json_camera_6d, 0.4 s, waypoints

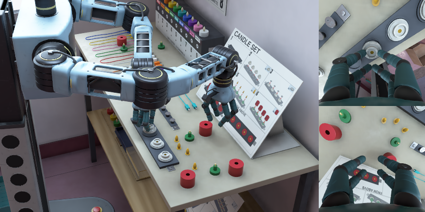R 195 39 1563, 0 83 56, -73 -38 56, 25, tips 19 -21 131, 19 21 131, -19 21 131, -19 -21 131. L -52 62 1648, 0 83 56, -28 54 -80, 22, tips 19 19 130, 19 -19 131, -19 -7 127, -19 8 127. Base. Camera 1015, 0 -83 -56
{"right": {"position": [0.195, 0.039, 1.563], "rotation": [-0.679, 0.407, -0.611, -0.734, -0.381, 0.562], "gripper": 0.025, "thumb": [0.019, -0.021, 0.131], "index": [0.019, 0.021, 0.131], "middle": [-0.019, 0.021, 0.131], "ring": [-0.019, -0.021, 0.131]}, "left": {"position": [-0.052, 0.062, 1.648], "rotation": [0.961, 0.153, -0.230, -0.276, 0.536, -0.797], "gripper": 0.022, "thumb": [0.019, 0.019, 0.130], "index": [0.019, -0.019, 0.131], "middle": [-0.019, -0.007, 0.127], "ring": [-0.019, 0.008, 0.127]}, "base": [0.000, 0.000, 0.000]}

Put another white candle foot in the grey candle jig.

{"right": {"position": [0.195, 0.039, 1.563], "rotation": [-0.679, 0.406, -0.611, -0.734, -0.380, 0.563], "gripper": 0.026, "thumb": [0.019, -0.021, 0.131], "index": [0.019, 0.021, 0.131], "middle": [-0.019, 0.021, 0.131], "ring": [-0.019, -0.021, 0.131]}, "left": {"position": [-0.051, 0.072, 1.653], "rotation": [0.961, 0.153, -0.230, -0.276, 0.536, -0.798], "gripper": 0.008, "thumb": [0.019, 0.012, 0.129], "index": [0.019, -0.008, 0.127], "middle": [-0.019, -0.007, 0.126], "ring": [-0.019, 0.007, 0.126]}, "base": [0.000, 0.000, 0.000]}
